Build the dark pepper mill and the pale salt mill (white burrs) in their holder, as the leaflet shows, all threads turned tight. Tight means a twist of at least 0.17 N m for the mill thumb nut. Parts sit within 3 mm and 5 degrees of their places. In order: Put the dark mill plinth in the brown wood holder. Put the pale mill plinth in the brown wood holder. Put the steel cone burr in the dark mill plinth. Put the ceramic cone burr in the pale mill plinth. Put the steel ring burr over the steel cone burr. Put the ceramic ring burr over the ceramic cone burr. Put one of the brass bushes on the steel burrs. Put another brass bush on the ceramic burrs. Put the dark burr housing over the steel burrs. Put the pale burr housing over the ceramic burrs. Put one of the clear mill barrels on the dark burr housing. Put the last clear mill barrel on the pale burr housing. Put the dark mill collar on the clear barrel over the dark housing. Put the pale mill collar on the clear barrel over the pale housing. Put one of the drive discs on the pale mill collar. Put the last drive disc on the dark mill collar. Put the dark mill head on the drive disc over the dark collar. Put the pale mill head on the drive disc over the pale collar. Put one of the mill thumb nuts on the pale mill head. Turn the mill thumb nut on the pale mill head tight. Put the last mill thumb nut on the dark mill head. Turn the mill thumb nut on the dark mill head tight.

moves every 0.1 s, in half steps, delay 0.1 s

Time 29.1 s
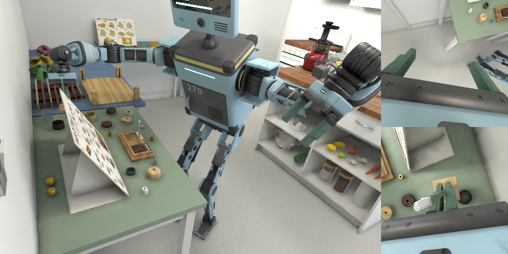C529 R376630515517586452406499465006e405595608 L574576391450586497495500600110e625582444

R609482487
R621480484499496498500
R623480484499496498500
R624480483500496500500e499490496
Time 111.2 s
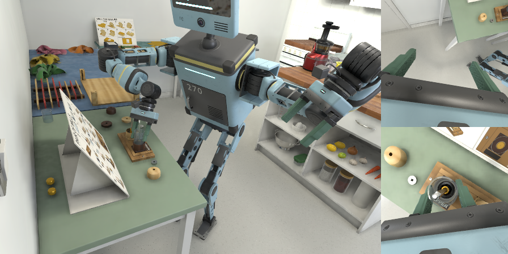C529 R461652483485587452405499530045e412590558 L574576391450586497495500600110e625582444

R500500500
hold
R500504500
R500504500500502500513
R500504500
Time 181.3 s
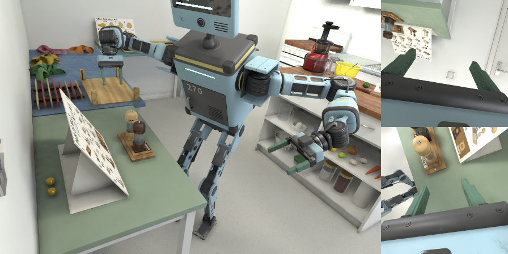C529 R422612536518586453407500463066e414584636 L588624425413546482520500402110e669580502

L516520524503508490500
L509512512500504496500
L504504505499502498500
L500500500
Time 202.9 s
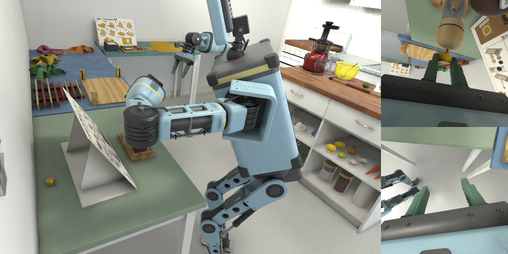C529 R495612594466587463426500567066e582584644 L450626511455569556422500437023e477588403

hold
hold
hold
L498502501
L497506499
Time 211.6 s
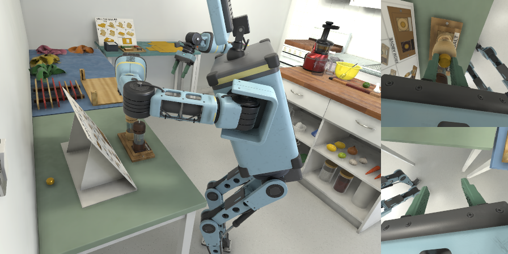C529 R495612594466586463426500567066e582584644 L450631509500600500591500541024e470583434

hold
hold
L500500500500472500500
L500500500500426500500
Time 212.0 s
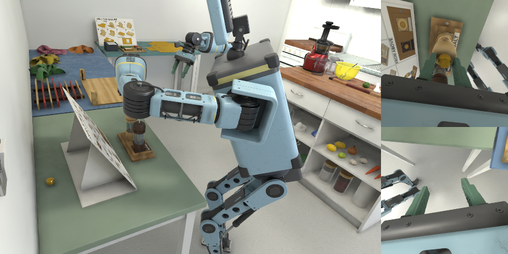C529 R495612594466586463426500567066e582584644 L450631509500600500590500543034e470584434

L500500500500394500500
L500500500502382499500
L500500500502380499500
L500500500500380500500
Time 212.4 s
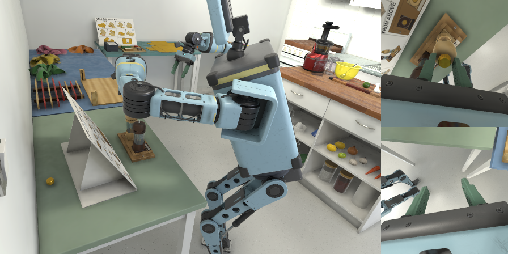C529 R495612594466586463426500567066e582584644 L450631509500600500535500594034e470584434

L500500500499380498500
L500500500500382500500e501492497
L500500500500382500500
L500498500500380500500
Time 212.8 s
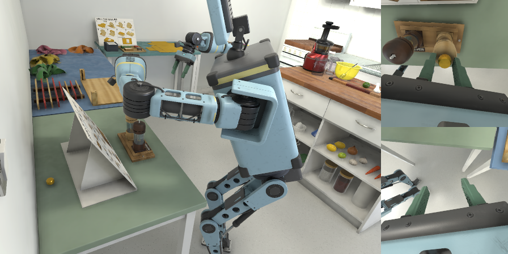C529 R495612594466586463426500567066e582584644 L451631509500600500450500587034e470583434

L500500500500380500500
L500500500500380500500
L500500500500380500500
L500500500500382500500
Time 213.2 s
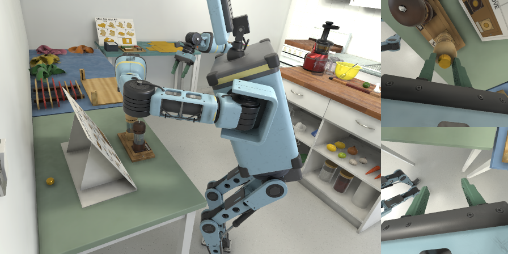C529 R495612594466587463426500567066e582584644 L451631509500600500401500515034e470583434

L500500500500382500500e501490497
L500500500500382500500
L498498501500380500500
L500500500500380500500
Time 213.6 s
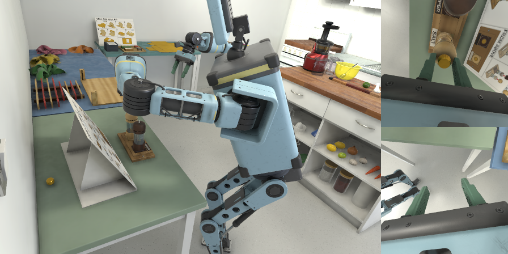C529 R495612594466586463426500567066e582584644 L450631509500600500425500433034e470581434

L500500500500382500500
L500500500500382500500
L500500500500380500500
L500500500500380500500
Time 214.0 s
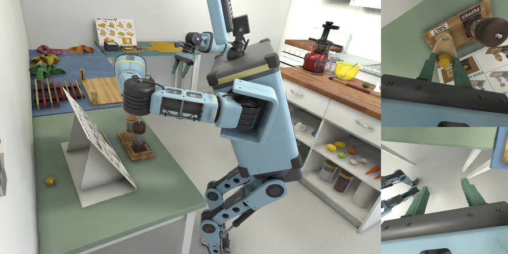C529 R495612594466586463426500567066e582584644 L450631509500600500504500400034e470581434

L500500500500380500500e501492497
L500500500500382500500
L500500500500380500500
L500500500500380500500
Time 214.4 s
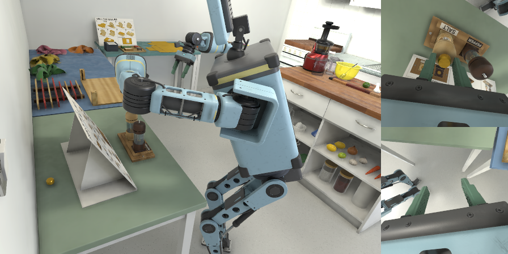C529 R495612594466586463426500567066e582584644 L450631509500600500580500440034e470579434

L500500500500406500466
L500500500500454500500
hold
hold
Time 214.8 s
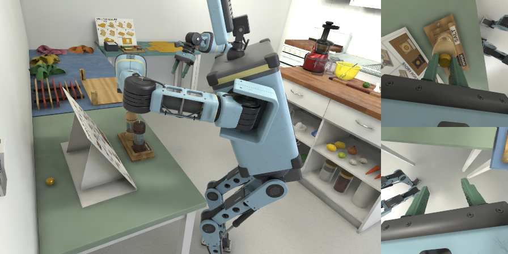C529 R495612594466586463426500567066e582584644 L450631509500600500599500489023e470579434

L500500500500528500500
L500500500500574500500
L500500500500608500500e500500500
L500500500500618500500
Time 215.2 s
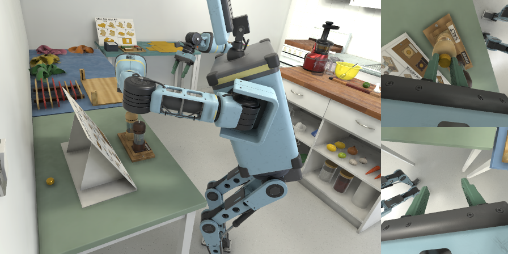C529 R495612594466586463426500567066e582584644 L450631509500600500590500456023e470579434

L500500500500620500500
L500500500500620500500
L500500500500620500500
L502500499500620500500
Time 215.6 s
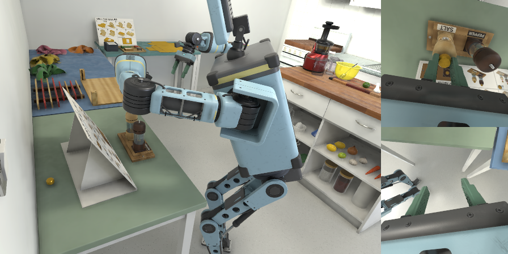C529 R495612594466587463426500567066e582583644 L450631509500600500522500403023e470581434

L502500499500620500500
L500502500500620500500
L500502500498620501500e500498504
L500502500498620501500
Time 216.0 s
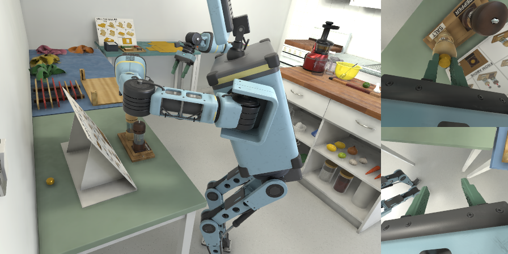C529 R495612594466586463426500567066e582584644 L450631509500600500439500421023e470582434

L500502500500620500500
L499502498500620500500
L499502498501620502500
L500502500501620502500
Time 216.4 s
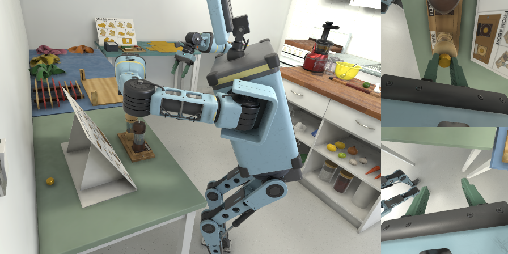C529 R495612594466586463426500567066e582584644 L450631509500600500400500498023e470582434

L500502500501620502500
L500502500500620500500
L500502500500618500500e500498500
L500502500500620500500
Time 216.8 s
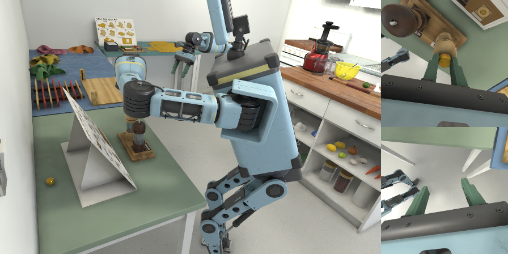C529 R495612594466586463426500567066e582584644 L451631509500600500435500576023e470583434

L500502500501620502500
L498502501500620500500
L498502501500620500500
L500502500502620499500
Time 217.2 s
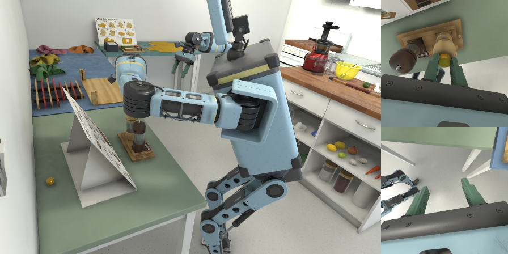C529 R495612594466586463426500567066e582584644 L450631509500600499518501598023e470584435

L500502500502620499500
L500502500500620500500
L500502500500594500500
L500502500502546499500
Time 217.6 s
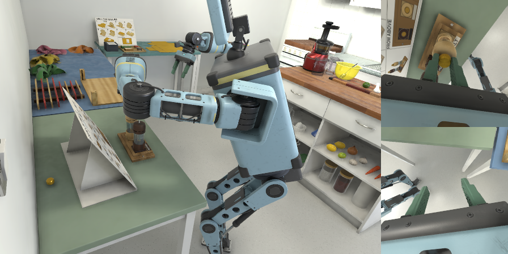C529 R495612594466586463426500567066e582584644 L450631509500600500587501550023e470584434

hold
hold
L500502500500500500510
hold
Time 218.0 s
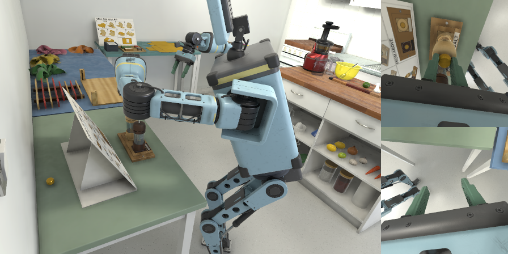C529 R495612594466586463426500567066e582584644 L450631509500600500592500540025e470585434

hold
hold
L500500500500490500500e500492500
L500500500500450500500
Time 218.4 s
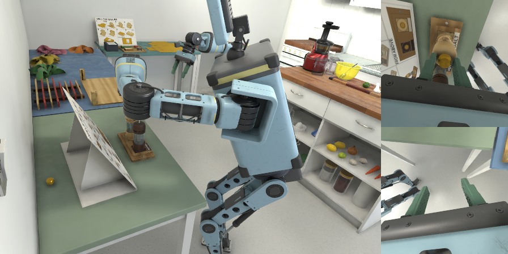C529 R495612594466586463426500567066e582584644 L451632509500600500592500540033e470584434

L500498500500406500500
L500498500502386499500
L500500500502382499500
L500502500499380498500
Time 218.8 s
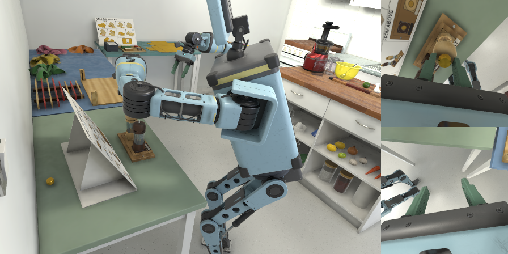C529 R495612594466586463426500567066e582584644 L450631509500600500546500589033e470584434

L500500500499380498500
L501500502500380500500
L500500500500380500500e501492497
L500500500500380500500
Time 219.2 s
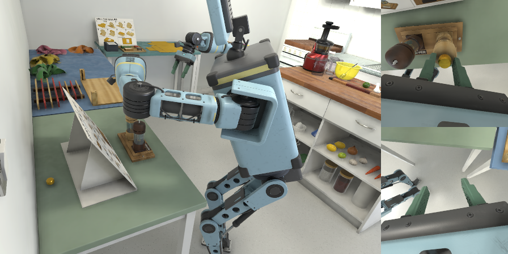C529 R495612594466586463426500567066e582584644 L450632509500600500460500592033e470583434

L500500500500380500500
L500500500500380500500
L500500500500380500500
L500500500500380500500
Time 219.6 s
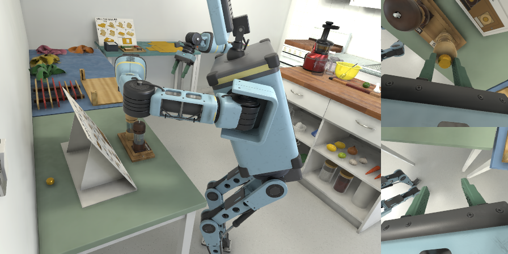C529 R495612594466587463426500567066e582584644 L450632509500600500404500527033e470583434

L500500500500380500500
L500500500500380500500
L500500500500380500500e501490497
L500500500500380500500
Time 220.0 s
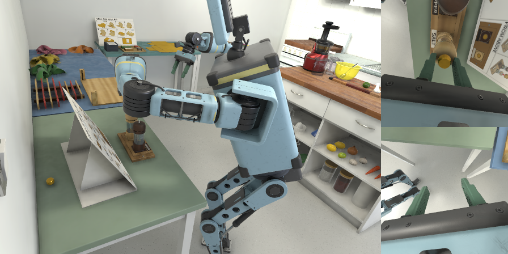C529 R495612594466586463426500567066e582584644 L451632509500600500418500442033e470582434

L500498500500382500500
L500500500500382500500
L500500500500380500500
L500500500500380500500
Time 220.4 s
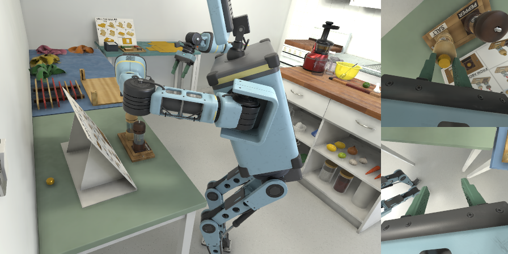C529 R495612594466587463426500567066e582583644 L450631509500600500492500400033e470581434

L500500500499380498500
L500500500499380498500e501488502
L500500500500380500500
L501498502501380502500
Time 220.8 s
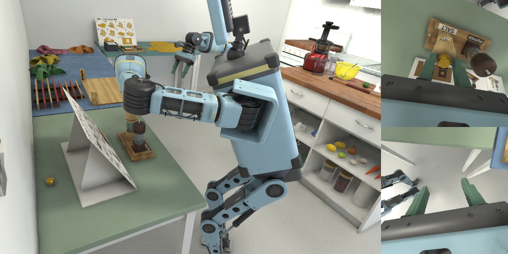C529 R495612594466587463426500567066e582584644 L450632509500600500573500431033e470579434

L500500500500388500466
L500500500500428500500
hold
hold
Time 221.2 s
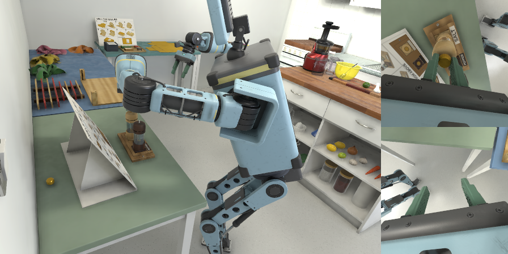C529 R495612594466586463426500567066e582584644 L450631509500600500599500489024e470579434

L500500500502508499500
L500500500500550500500
L500500500500594500500
L500500500500614500500
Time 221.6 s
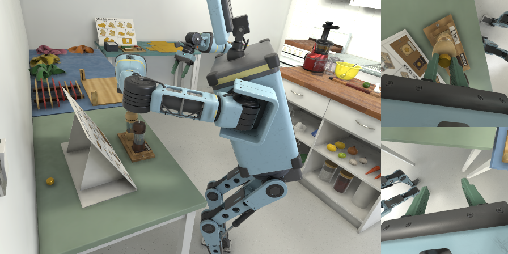C529 R495612594466586463426500567066e582584644 L450631509500600500594500465024e470579434

L500500500500618500500
L500500500500620500500
L500502500500622500500
L500502500500620500500
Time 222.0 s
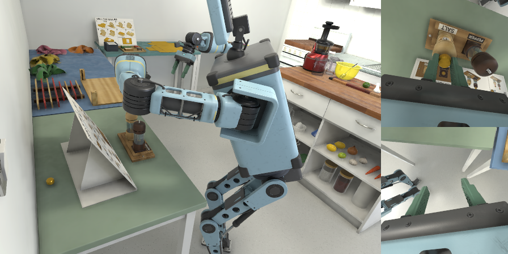C529 R495612594466586463426500567066e582584644 L450631509500600500534500406024e470581434

L500502500501620502500
L500502500501620502500e500498500
L500502500500620500500
L500502500500620500500
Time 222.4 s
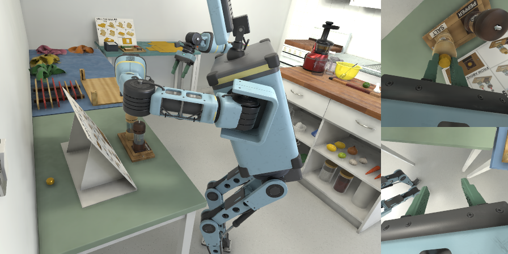C529 R495612594466586463426500567066e582583644 L450632509500600500448500415024e470581434

L502502499500620500500
L500502500500620500500
L500502500500620500500
L500502500500620500500
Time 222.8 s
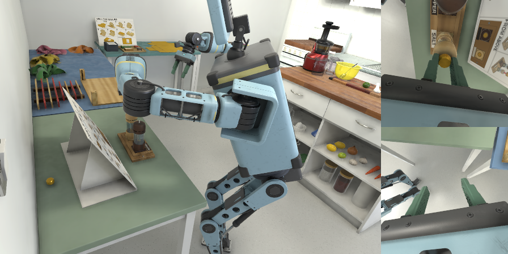C529 R495612594466587463426500567066e582583644 L450632509500600500401500486024e470583434

L500502500500620500500
L500502500500620500500
L500502500501620502500e500496496
L500502500501620502500
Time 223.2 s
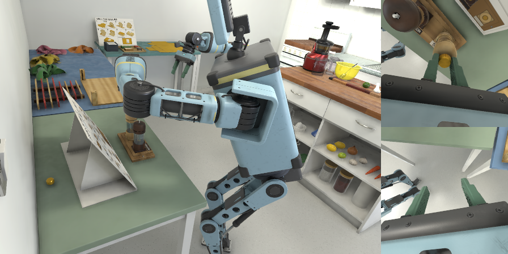C529 R495612594466586463426500567066e582583644 L450632509500600500426500568024e470583434

L500502500500620500500
L500502500500620500500
L500502500500620500500
L500502500500620500500
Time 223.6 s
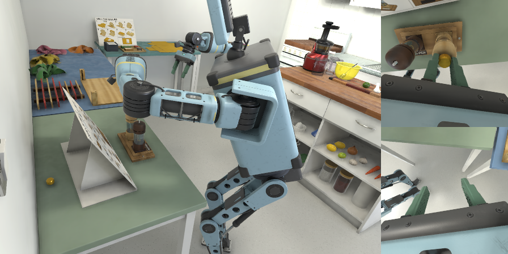C529 R495612594466586463426500567066e582584644 L450632509500600500506500600024e470583434

L500502500500620500500
L500502500500622500500
L500502500500612500500
L500502500500570500500
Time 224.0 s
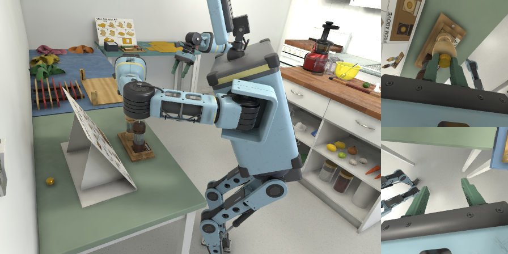C529 R495612594466586463426500567066e582584644 L450632509500600500581500559024e470584434

L500502500500526500500
hold
L500502500500500500500
L500502500500500500510
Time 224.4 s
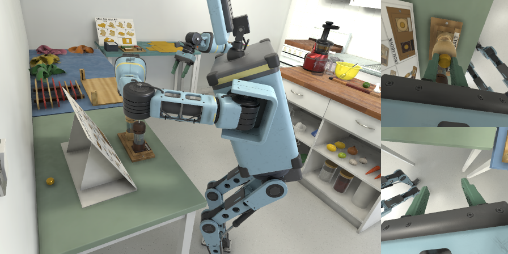C529 R495612594466586463426500567066e582584644 L450632509500600500592500540024e470584434

hold
hold
hold
L500500500500490500500
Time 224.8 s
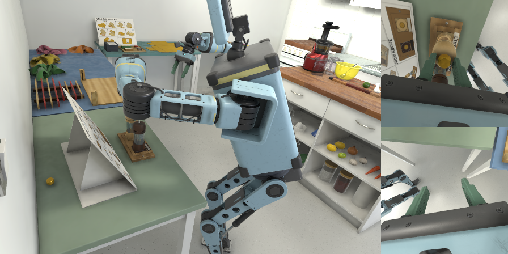C529 R495612594466587463426500567066e582584644 L450632509500600500592500540034e470585434

L500500500500450500500
L500500500500406500500e500492500
L500500500500386500500
L500498500500382500500
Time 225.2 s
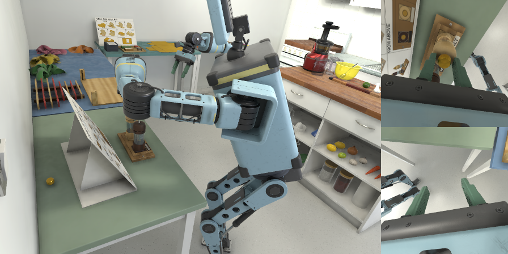C529 R495612594466587463426500567066e582584644 L450632509500600500564500577034e470584434

L500500500500380500500
L500500500500380500500
L500500500500380500500
L500500500502380499500
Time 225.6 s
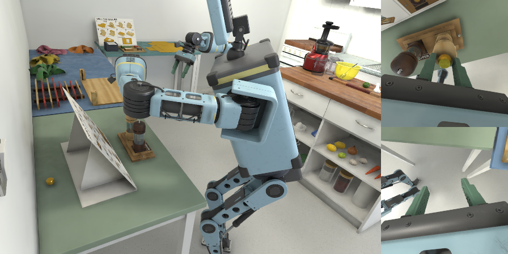C529 R495612594466586463426500567066e582584644 L450632509500600500481500598034e470584434

L500500500502380499500
L500500500500380500500e501492497
L500500500500380500500
L501500502500380500500
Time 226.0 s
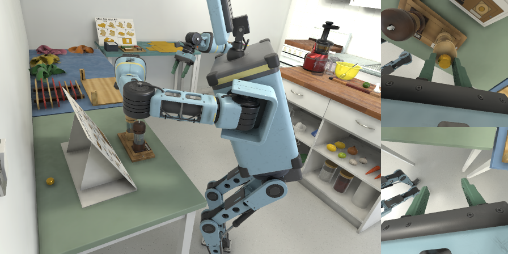C529 R495612594466586463426500567066e582584644 L450632509500600500412500548034e470583434

L500500500500380500500
L500500500500380500500
L500500500500380500500
L500500500500380500500e501492497
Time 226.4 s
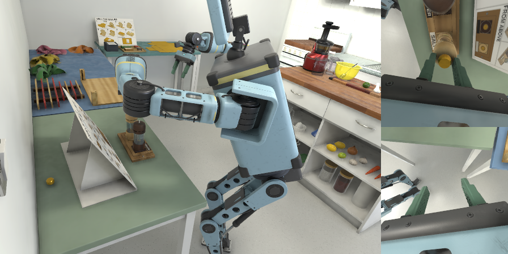C529 R495612594466587463426500567066e582584644 L451632509500600500408500462034e470583434

L500500500500380500500
L500498500500382500500
L500500500500380500500
L500500500500380500500
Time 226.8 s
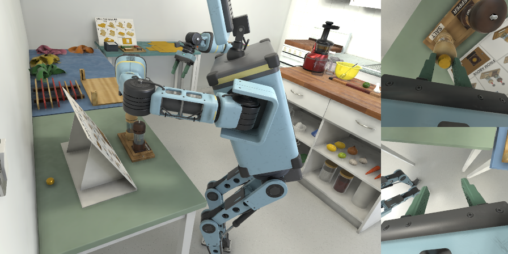C529 R495612594466586463426500567066e582584644 L451632509500600500471500404034e470581434

L500500500502380499500
L500500500502380499500
L500500500499380498500e501488502
L500500500499380498500
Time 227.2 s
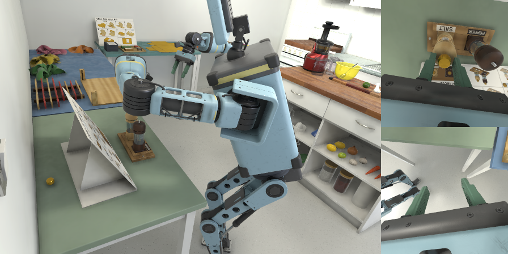C529 R495612594466587463426500567066e582584644 L451632509500600500556500417034e470580434

L500498500500380500500
L500500500500390500466
L500500500500430500500
L500500500500474500500
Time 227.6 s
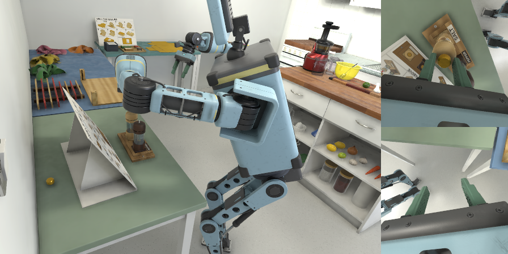C529 R495612594466586463426500567066e582584644 L450632509500600500599500485024e470579434

hold
L500500500500508500500
L500500500500550500500
L500500500500594500500
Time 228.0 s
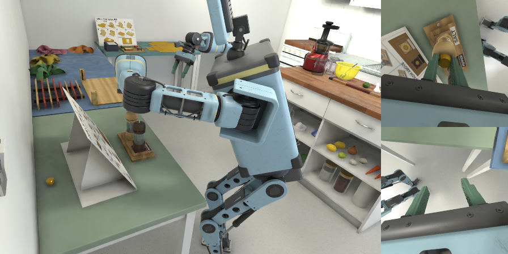C529 R495612594466586463426500567066e582584644 L450632509500600500599500483024e470579434

L500500500500614500500
L500500500500620500500
L500500500500620500500
L500500500500620500500
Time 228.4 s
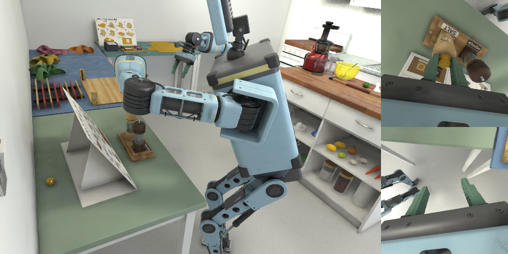C529 R495612594466586463426500567066e582584644 L450632509500600500553500415024e470581434

L500502500500620500500
L500502500501620502500e500498500
L500502500501620502500
L500502500500620500500
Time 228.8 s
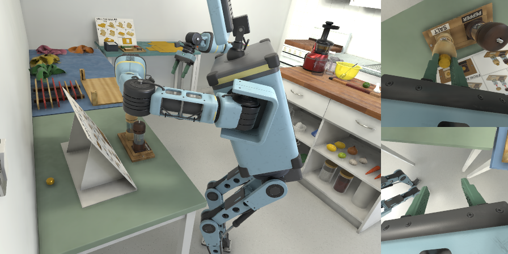C529 R495612594466586463426500567066e582583644 L450632509500600500469500405024e470581434

L500502500500620500500
L500502500500620500500
L500502500500620500500
L500502500500620500500
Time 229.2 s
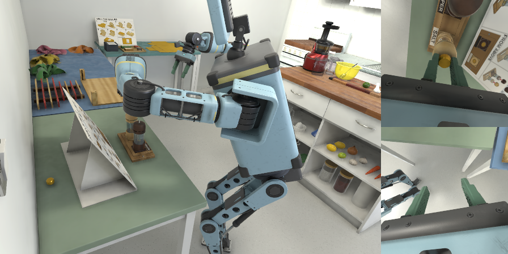C529 R495612594466587463426500567066e582583644 L450632509500600500407500464024e470583434

L500502500500620500500
L500502500500620500500
L500502500500620500500
L500502500500620500500e500494500
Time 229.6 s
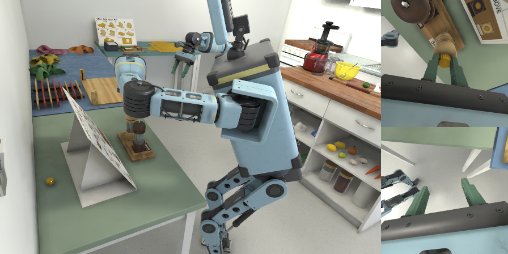C529 R495612594466586463426500567066e582583644 L450632509500600500413500550024e470584434

L500502500500620500500
L500502500500620500500
L500502500500620500500
L500502500500620500500
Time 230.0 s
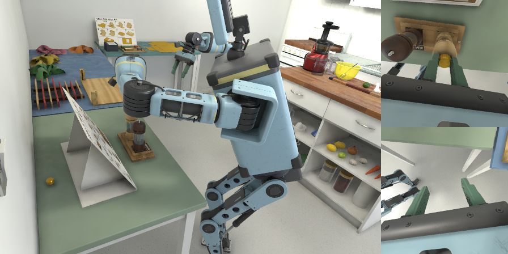C529 R495612594466586463426500567066e582584644 L450632509500600499484501599024e470583434

L500502500502620499500
L500502500502620499500
L500502500500620500500
L500502500500612500500
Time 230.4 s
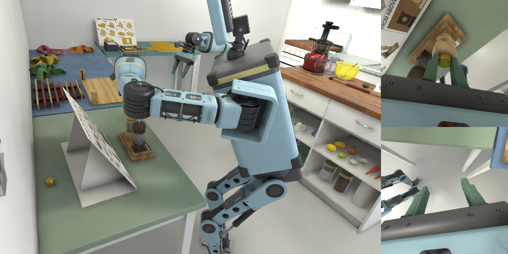C529 R495612594466586463426500567066e582584644 L450632509500600500567500575024e470584434

L500502500500570500500
L500502500500526500500
hold
hold
